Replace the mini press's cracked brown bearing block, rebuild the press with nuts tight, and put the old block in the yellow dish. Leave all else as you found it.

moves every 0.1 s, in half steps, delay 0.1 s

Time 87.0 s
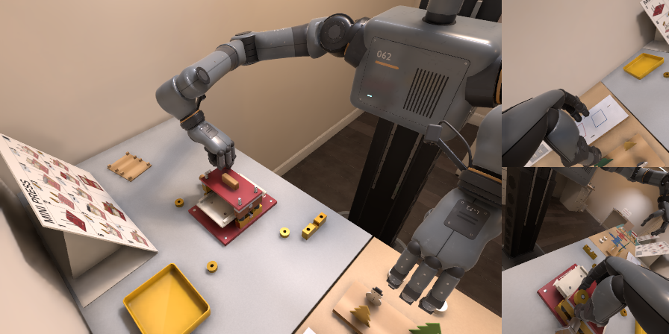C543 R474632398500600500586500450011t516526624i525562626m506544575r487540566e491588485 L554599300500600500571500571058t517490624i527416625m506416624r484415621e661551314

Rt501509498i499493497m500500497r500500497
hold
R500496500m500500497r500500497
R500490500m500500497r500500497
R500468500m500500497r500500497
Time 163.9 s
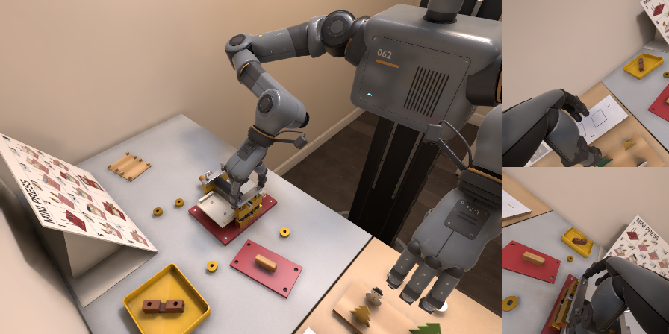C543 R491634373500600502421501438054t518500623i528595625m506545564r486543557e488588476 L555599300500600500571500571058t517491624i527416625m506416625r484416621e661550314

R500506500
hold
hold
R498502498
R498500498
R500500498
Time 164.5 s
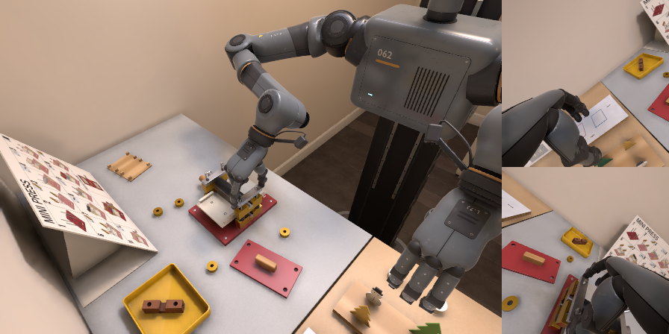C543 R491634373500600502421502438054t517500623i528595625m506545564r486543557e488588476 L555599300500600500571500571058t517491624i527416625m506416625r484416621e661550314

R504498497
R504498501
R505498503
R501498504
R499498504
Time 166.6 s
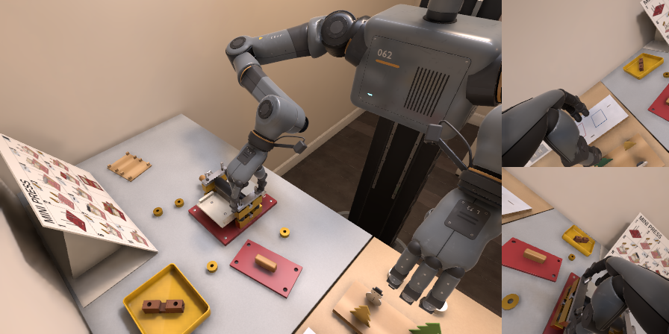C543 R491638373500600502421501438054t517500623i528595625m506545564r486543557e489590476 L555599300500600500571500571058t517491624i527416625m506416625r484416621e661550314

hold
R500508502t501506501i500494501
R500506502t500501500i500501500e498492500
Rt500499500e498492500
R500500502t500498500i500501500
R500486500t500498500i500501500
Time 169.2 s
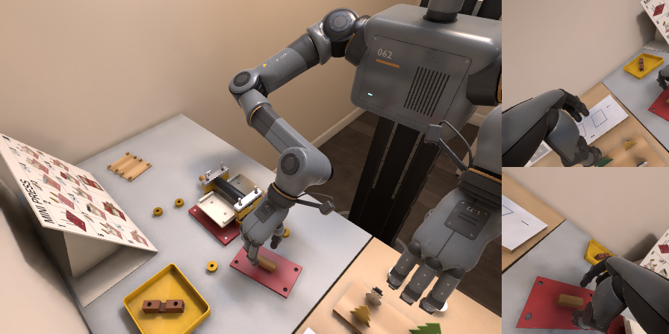C543 R500647337501600501418501443025t517518623i526574625m506544575r487540566e493600438 L554599300500600500571500571058t517491624i527416625m506416625r484416621e661549314

R500500500498500500500t500501500
Ri500502500
R500502502500498500500t500502500i500497500
R500516502500488500500t500505500i500495500
R500530502500478500500
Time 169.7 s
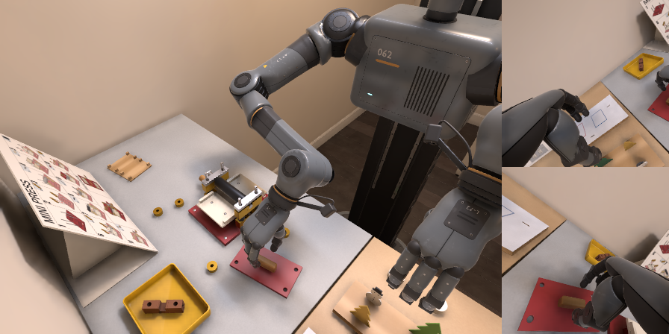C543 R500648337500600501420501440021t517520624i526571625m506544575r487540566e493601439 L554599300500600500571500571058t517491624i527416625m506416625r484416621e661549314

R500538502500484500500t500504500i500494500
R500536502500494500500t500504500i500494500
R502522500500498500500t500504500i500494500
R500506500t500504500i500494500
R500500500t500504500i500494500
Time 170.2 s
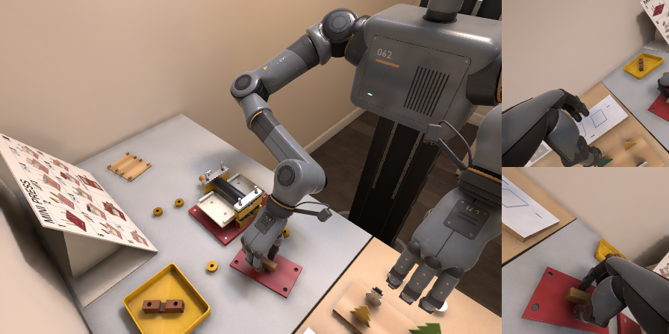C543 R500655338500600501424501434010t517526624i525562625m506544575r487540566e494603441 L554599300500600500571500571058t517491624i527416625m506416625r484416621e661549314

Rt500504500i500494500
Rt500504500i500499500
Rt500505500i500500499
Rt500503499i500494498
Rt501509497i499486495m500500498r500500499
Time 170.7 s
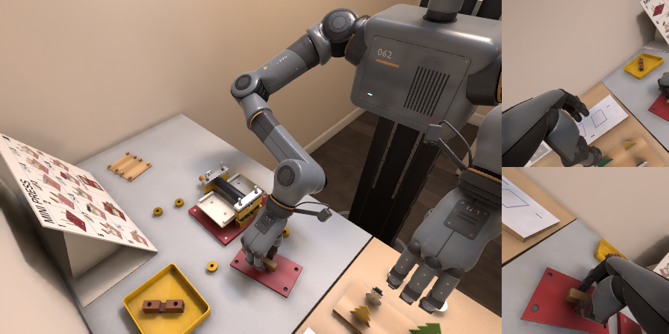C543 R500655338500600501424501435005t517531624i525559625m506544575r487540566e494603441 L554599300500600500571500571058t517491624i527416625m506416625r484416621e661549314

R500500500t501515495i498481493m500500497r500500497
Rt502516495m500500497
Rm500500497r500500497
Rt503517495m500500497r500500497
Rm500500497
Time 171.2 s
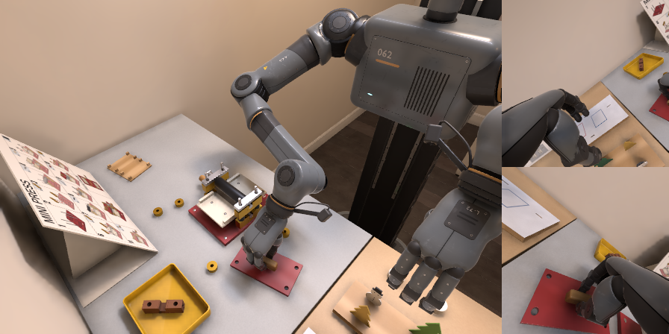C543 R500655338500600501424501435003t516531623i524556625m506544570r487540562e494603441 L554599300500600500571500571058t517491624i527416625m506416625r484416621e661549314

Rm500500497r500500497
hold
R502498500m500500497r500501497
hold
hold
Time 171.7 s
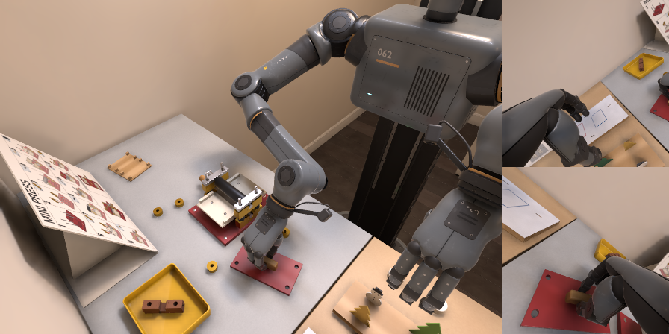C543 R500655338500600501424501435003t515531623i524556625m506544566r487541558e494603441 L554599300500600500571500571058t517491624i527416625m506416625r484416621e661549314

Rt505516495m500501498r500501499
hold
hold
R500494500
R500490500
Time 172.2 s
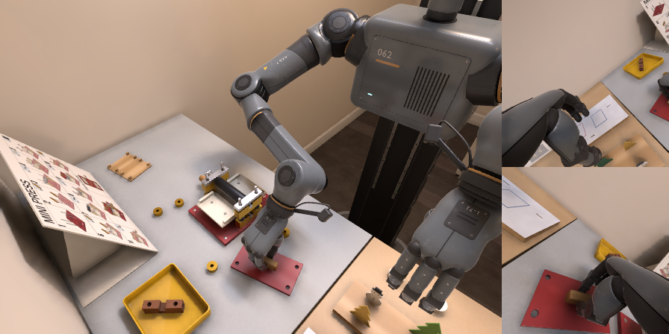C543 R500655337500600501424501435003t516531623i524556625m506545564r487542557e494603441 L554599300500600500571500571058t517491624i527416625m506416625r484416621e661549314

R500488500
R498466502500502500500
R497432505500506500500t504517495i499483493r500501499e486472498
R495402509500508500500t504519494i498481492e481460497
R492390515500510500500e482460501
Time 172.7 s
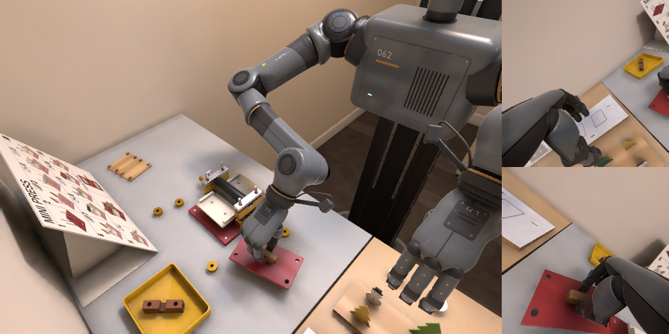C543 R500642338500600501422501437003t516531623i524556625m506545564r486543556e491598441 L554599300500600500571500571058t517491624i527416625m506416625r484416621e661550314

R488392528500510500500e481460511
R482398541502510500500e481460523
R474408556502510500500e480460539
R466424572502510500500
R460446587502510498500
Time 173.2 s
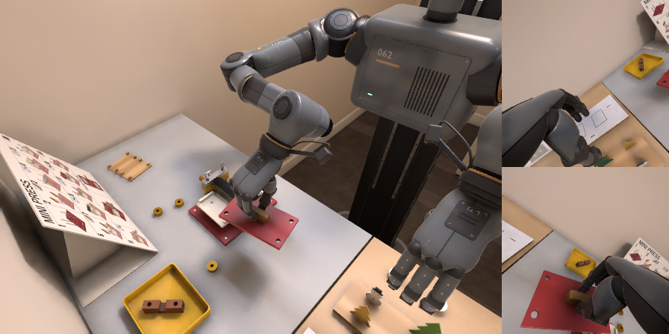C543 R494617351500600501417501444003t516531623i524556625m506545564r486543556e486588449 L554599300500600500571500571058t517491624i527416625m506416625r484416621e661550314

R456466596502510498500
R455486602502510500500
R453504602502508500500
R457516593500508500500t506519493e517466611
R465522580500508500500e522468590
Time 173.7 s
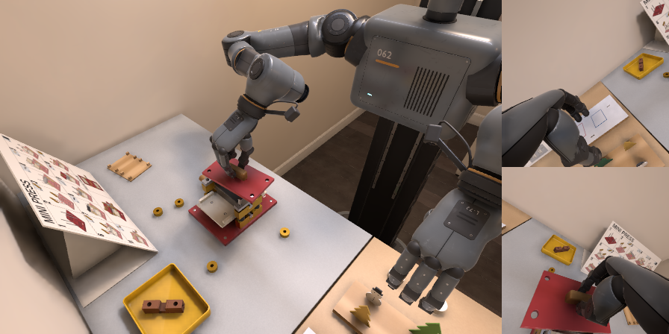C543 R483614377501600501413501451003t516531623i524556625m506545564r486543556e487581478 L554599300500600500571500571058t517491624i527416625m506416625r484416621e661550314

R476518554502506500500e517474562 L502500500
R489508524e508486527
hold
L502500498
hold
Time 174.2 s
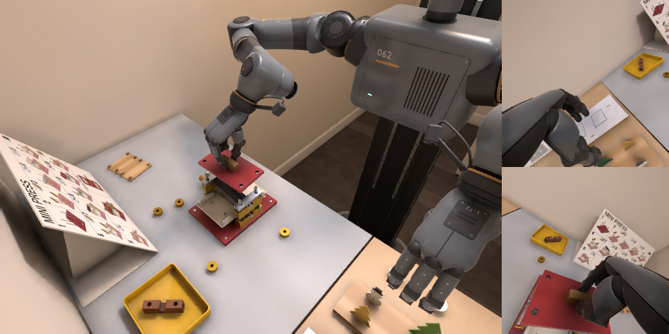C543 R479617384501600502411502454003t517531623i524556625m506545564r486543556e490578486 L555599300500600500571500571058t517491624i527416625m506416625r484416621e661550314

R500502500496502503500
R500512502491506507500
R500520502489506510500 L500500502
R500524500495504505500
R502526500
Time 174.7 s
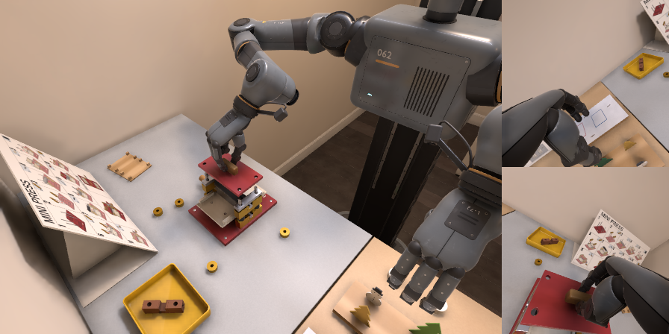C543 R479621384496600496410495457003t517531623i524556625m506545564r486543556e491580487 L555599300500600500571500571058t517491624i527416625m506416625r484416621e661550314

R502526500
R500520500
R498510500
R498506502
R498504500
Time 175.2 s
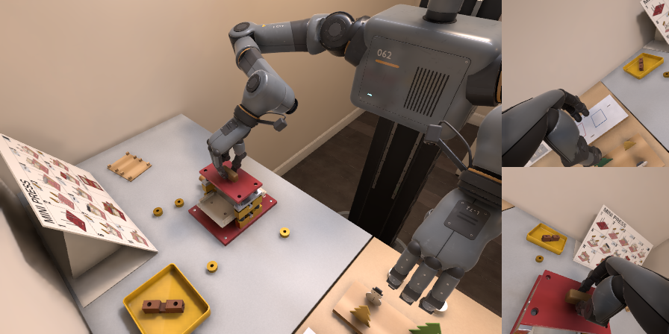C543 R479626384496600496410495457003t517531623i524556625m506545564r486543556e491582487 L554599300500600500571500571058t517491624i527416625m506416625r484416621e661550314

R500504500
R502504500
R502504500
hold
hold
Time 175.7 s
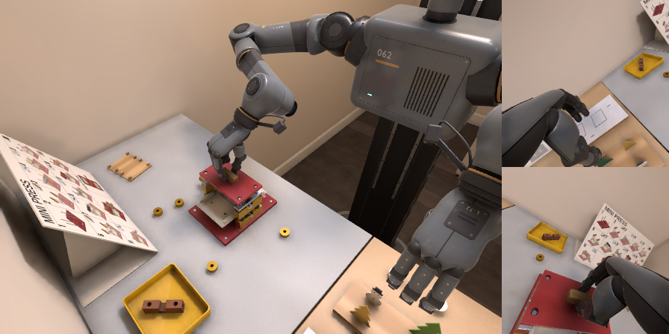C543 R479627384496600496410495457003t517531623i524556625m506545564r486543556e491583487 L554599300500600500571500571058t517491624i527416625m506416625r484416621e661550314

hold
R502512502
R502524502
R502526502
R502516502
R502508502
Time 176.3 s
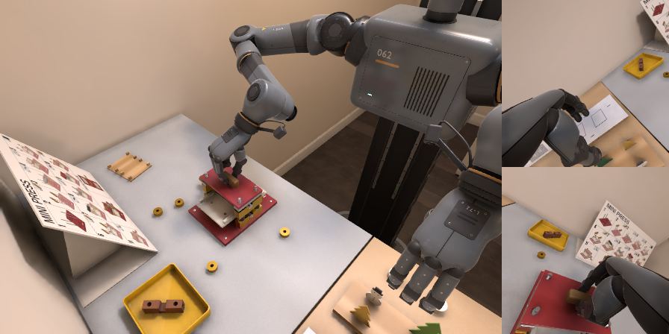C543 R479632384496600496410495457003t516531623i524556625m506545564r486543556e492585487 L554599300500600500571500571058t517491624i527416625m506416625r484416621e661550314

hold
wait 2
R500500500t503509498i499490496
R500498500t500499500i500499500
Ri500501500
R500494500t500499500i500501500
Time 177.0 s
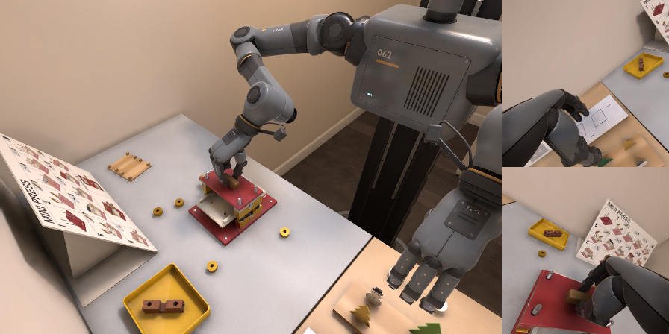C543 R479633384496600496410495457006t516529623i524558626m506545564r486543556e492586487 L555599300500600500571500571058t517491624i527416625m506416625r484416621e661550314

R500472500t500499500i500502500
R496450501500498500500t500498500i500502500
R480446499500488500500t501491500i501511499m500499504r500498504
R459456496502476500500t501487500i502515499m500499507r500497506
R438476493502468500500t500487500i501515499m500499507r500498507e503454518
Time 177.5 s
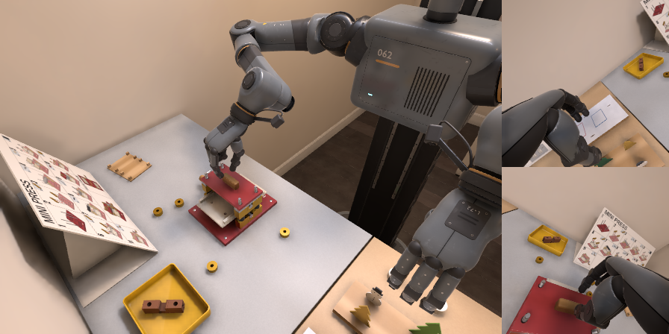C543 R475622383497600497414496449019t517521623i525568625m506544568r487541560e492579489 L555599300500600500571500571058t517491624i527416625m506416625r484416621e661550314

R426492493502464500500t500493500i501509500m500500506r500499506e504466516 L498500500
R422510493502464500500t500499500m500500504r500500504
R424524495500464500500r500500503
R430538494500464500500m500500502
R432542494502464500500
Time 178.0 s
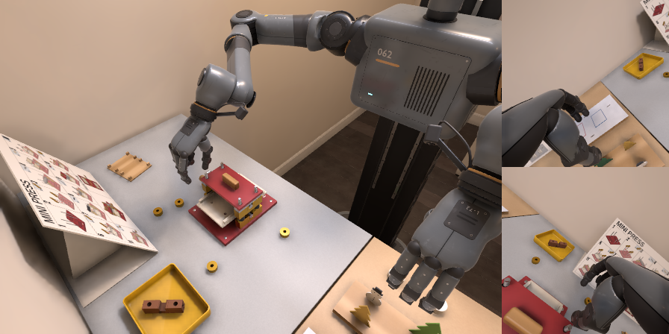C543 R455625381499600497436497423028t517516623i526577625m506543574r487540566e492575490 L554599300500600500571500571058t517491624i527416625m506416625r484416621e661549314

R436548493502464500500
R438550493502464500500
R438552493502464502500
R439552495502464502500
R441552495502464502500
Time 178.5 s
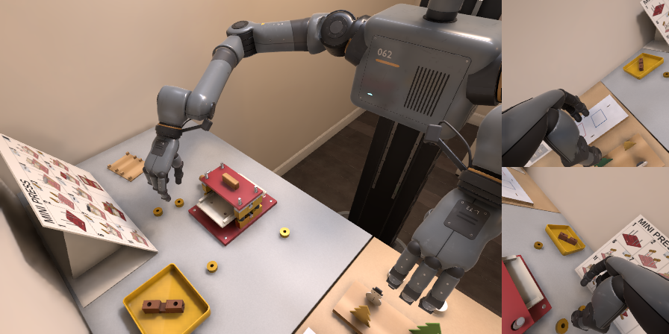C543 R438639379500600498465499406028t517516623i526577625m506543575r487540567e489582481 L554599300500600500571500571058t517491624i527416625m506416625r484416621e661549314

R443552494504464501500
R449546496504466501500
R457536496502472502500
R476520500500484502500
hold
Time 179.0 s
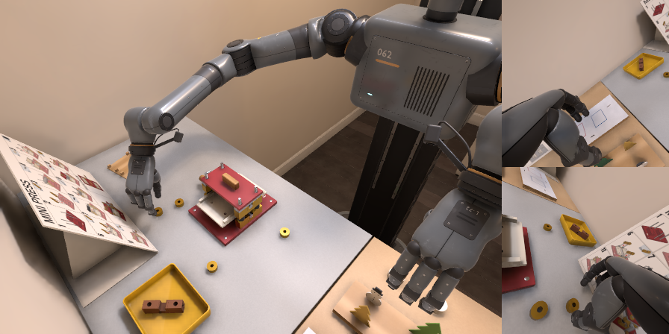C543 R426649378500600500491500400028t517516623i526577625m506543575r487540567e487589466 L554599300500600500571500571058t517491624i527416625m506416625r484416621e661549314

hold
hold
R498518502t500502500i500498500
R498536500t500505500i500495500
R500540500
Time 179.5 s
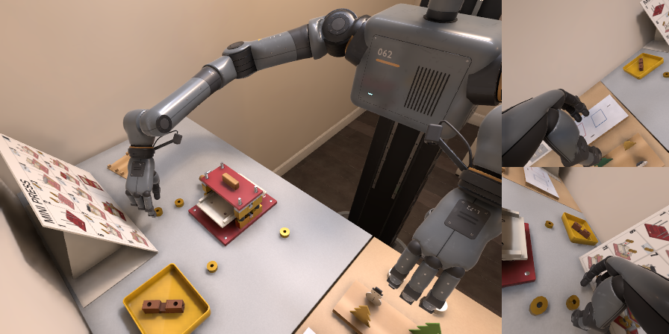C543 R426653378500600500491500400025t517517623i526575625m506543575r487540567e487590465 L554599300500600500571500571058t517491624i527416625m506416625r484416621e661549314

R500532500t500504500i500496500
R500518502t500503500i500496500
R500506502t500503500i500496500
Rt500503500i500496500
Rt500504500i500496500
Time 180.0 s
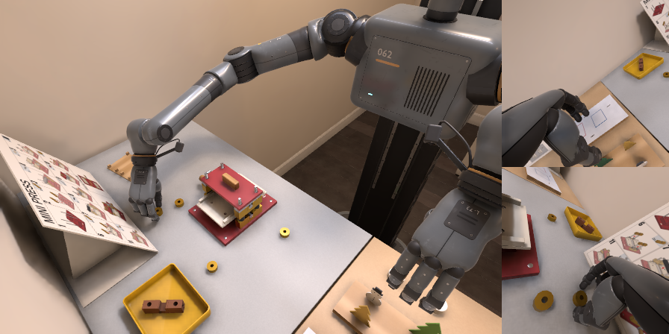C543 R426657378500600500491500400016t517523623i525568625m506543575r487540567e487592464 L554599300500600500571500571058t517491624i527416625m506416625r484416621e661549314

Ri500496500
Rt500504500i500495500
Rt500504500i500495500
Rt500504500i500495500
Rt500501500i500497499
Rt501505499i500494498m500500497r500500498
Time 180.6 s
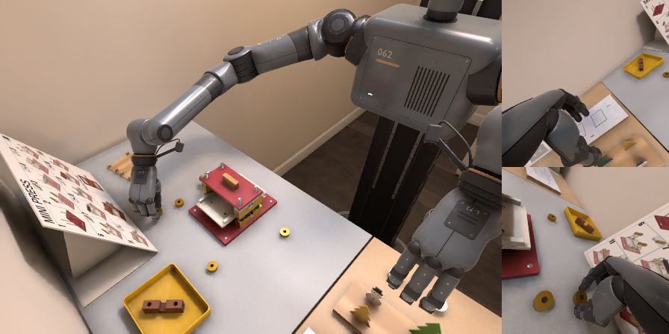C543 R426657378500600500491500400010t517526624i525563625m506543575r487540567e487592464 L555599300500600500571500571058t517491624i527416625m506416625r484416621e661549314

Rr500500497
Rt501508498i499493498m500500497r500500497
Rm500500497r500500497
R500496500m500500497r500500497
R500494500m500500497r500500497
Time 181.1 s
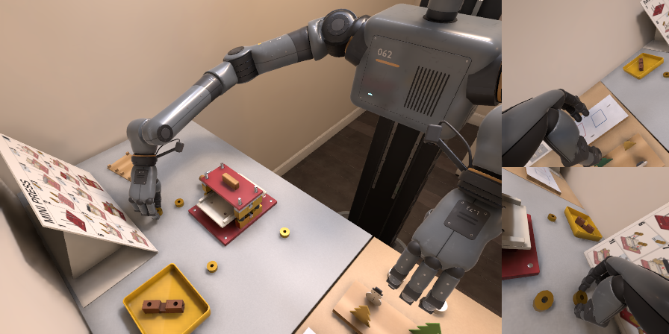C543 R426657379500600500491500400009t516527623i525563625m506543571r487540563e487592464 L554599300500600500571500571058t517491624i527416625m506416625r484416621e661549314

R500490500
R502486500500498500500m500500497r500501498
R513470504500488500500
R524456509500476500500
R530448514500470500500m500501498r500501498
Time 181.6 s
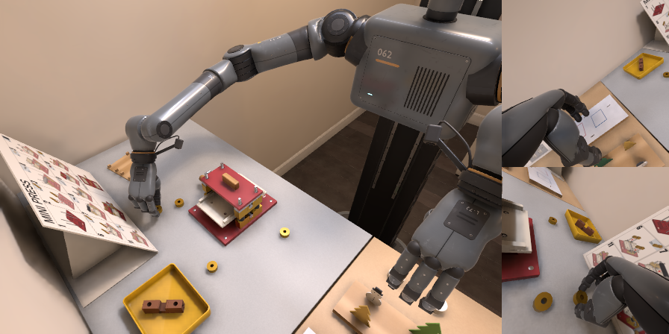C543 R428652379500600500497500400009t516528623i525563625m506544567r487541559e487590466 L554599300500600500571500571058t517491624i527416625m506416625r484416621e661549314

R537444517500466498500
R541444518500466498500
R543446518500466498500
R545450518502464498500
R547452519502464498500e499474518
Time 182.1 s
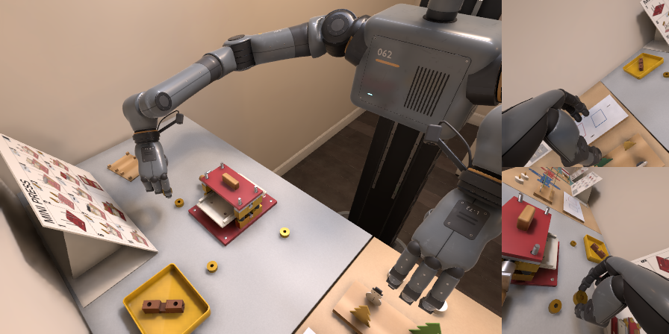C543 R438638384500600499528499404010t516527623i525563625m506545565r487542558e487584473 L554599300500600500571500571058t517491624i527416625m506416625r484416621e661549314

R551454519500464500500
R554456520500464500500
R556462522502466498500
R556464524502466498500
R558470524500464498500
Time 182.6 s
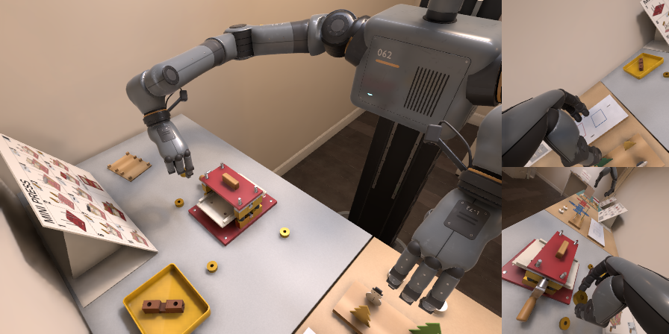C543 R452627389499600500558500418010t516528623i525563625m506545565r487542558e487579479 L554599300500600500571500571058t517491624i527416625m506416625r484416621e661550314

R560474525500464498500
R562480525502466498500
R562488525502466498500
R558498524500468498500
R547504519500474498500e504490512
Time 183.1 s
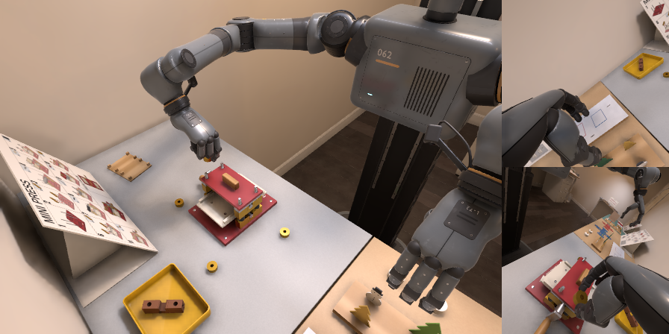C543 R469621396500600499581500441010t516528623i525563625m506545565r487542558e489576485 L554599300500600500571500571058t517491624i527416625m506416625r484416621e661550314

R528506510502486498500
hold
R500500500
R500498500500500500500
Rt502506499
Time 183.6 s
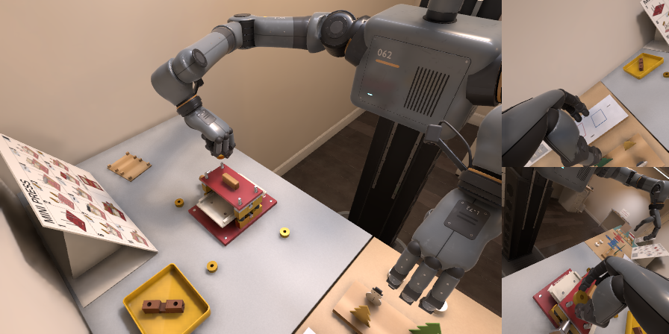C543 R474622398500600500586500449010t516528623i525563625m506545565r487542558e489575486 L554599300500600500571500571058t517491624i527416625m506416625r484416621e661550314

R500502502
R499510504
R499518506
R501522504
R500522502
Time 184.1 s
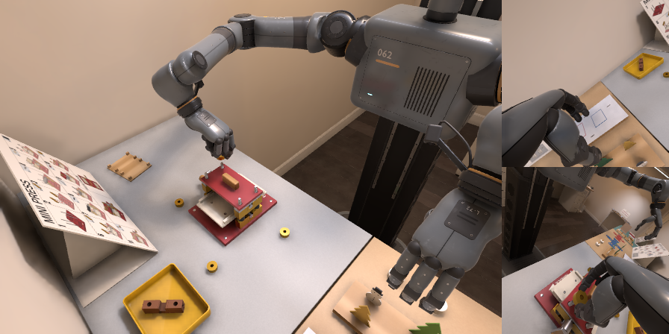C543 R474625399500600500586500449010t517527623i525562625m506545565r487542558e490576486 L554599300500600500571500571058t517491624i527416625m506416625r484416621e661550314

R502516500500500502500
R502508498
R502504498
R502506498
R500508500
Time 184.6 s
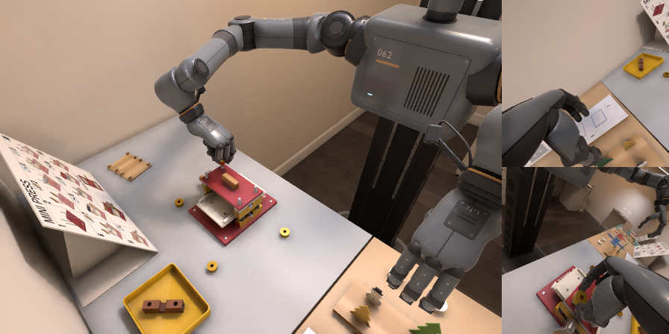C543 R474628399499600500586501449010t517527623i525562625m506545565r487542558e490577486 L554599300500600500571500571058t517491624i527416625m506416625r484416621e661550314

R500510502
R500512502
R500512500
R500508500
hold
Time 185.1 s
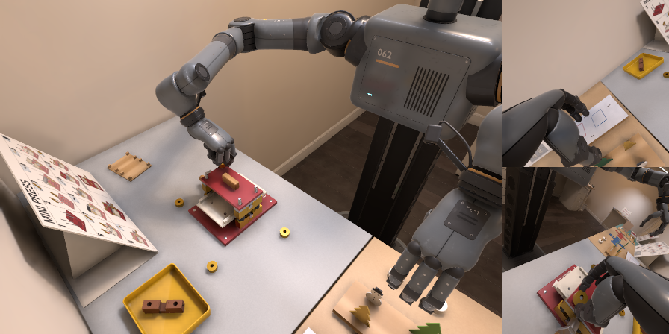C543 R474631398500600500586500449010t517527623i525562625m506545565r487542558e490578486 L554599300500600500571500571058t517491624i527416625m506416625r484416621e661550314

R500500502
hold
Rt502505499i500495499
Rt501502500i500498500
Rt500499500i500501500
Rt500499500
Rt500498500i500502500
Rt500497500i500502500
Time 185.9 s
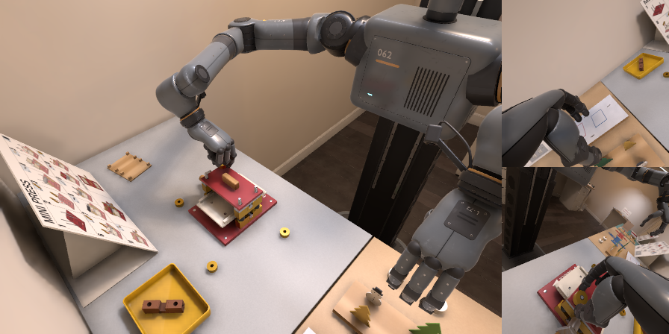C543 R474631399499600500586500449013t516525624i525565625m506545565r487542558e490578486 L554599300500600500571500571058t517491624i527416625m506416625r484416621e661550314

Rt500494500i500507500m500500502r500500501
Ri501508500m500499505r500499505
Rm500499507r500499505
Rm500500506r500499506
Rm500500505r500499505
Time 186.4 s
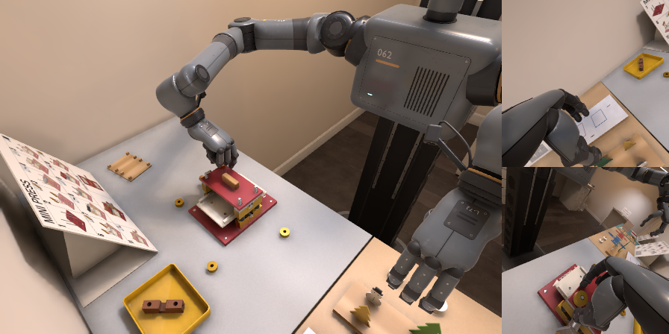C543 R474631399499600500586501449022t516520624i526573625m506544572r487541563e490578486 L554599300500600500571500571058t517491624i527416625m506416625r484416621e661550314

R500500498
R502500498
R508502499
R516502502
R526502508
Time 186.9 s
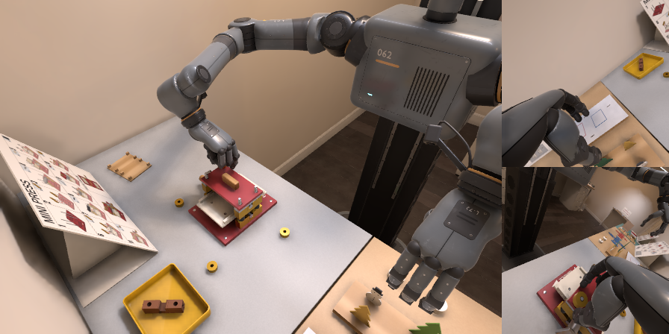C543 R475632398499600500586501449023t516519624i526573625m506543575r487540566e490578487 L554599300500600500571500571058t517491624i527416625m506416625r484416621e661550314

R534500513
R539500502
R536498484t501504500
R523500466t501506500 L502500498
R508500456t499508499
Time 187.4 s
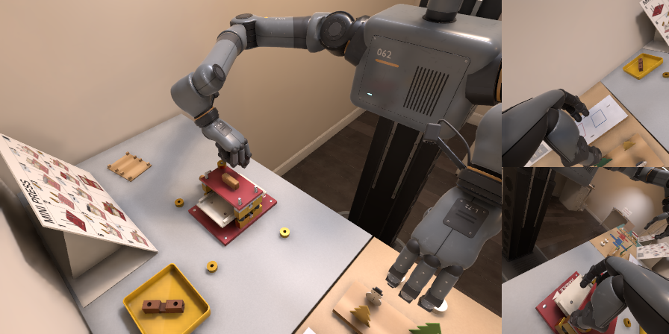C543 R483632398500600501586501449027t521515624i526573625m506543575r487540566e491578488 L554599300500600500571500570058t517491624i527416625m506416625r484416621e661550314

R486500460498498500500t495508499 L501502496
R467500469
R458502492t493498500
R460502516t495495500
R477500534500500500500t499495501e505486518 L499498504
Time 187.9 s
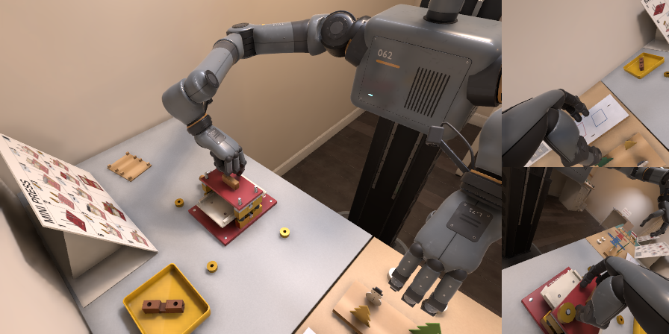C543 R477632393500600500586500450018t514524623i526573625m506543575r487540566e489581483 L555599299500600500571500571058t517491624i527416625m506416625r484416621e662549315

R496500541t501494501e508478529
R517500534t504495501e511478533 L500498502
R532500524
R539498504t505502500
R538500486t504505500
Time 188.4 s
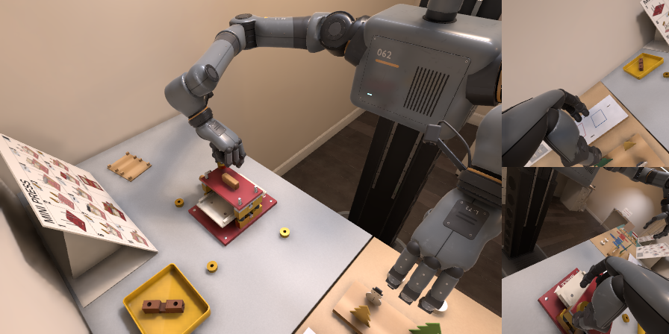C543 R480632400499600500586501449028t517514624i526573625m506543575r487540566e491576490 L554599300500600500571500571058t517491624i527416625m506416625r484416621e661549314

R524498468t502506499
R508500456t500507499 L501502496
R486500460t497507499 L501502496
R469500468t494504500
R460502490t492498500
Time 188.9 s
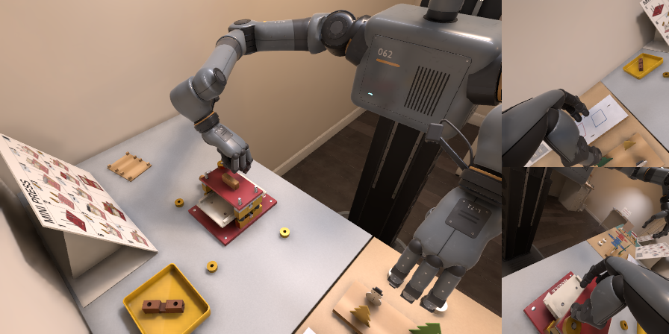C543 R481632392500600500586500449015t521527622i526573625m506543575r487540566e489580483 L555599300500600500571500571058t517491624i527416625m506416625r484416621e661549314

R460504514t493494501
R473502534t495492501 L497498505
R492502544t498490501
R514500538t501491501
R530500528t504496501 L500498502
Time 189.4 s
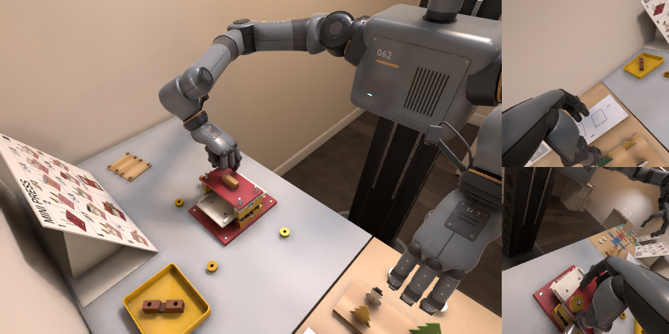C543 R477632399499600500586500450026t511516623i526573625m506543575r487540566e491578487 L554599300500600500571500571058t517491624i527416625m506416625r484416621e661549314

R539500504t505500501
R536500484t505504500
R524500468t503506500e494508485
R508500456t501509499e487514468 L503502495
R488500457t497510499
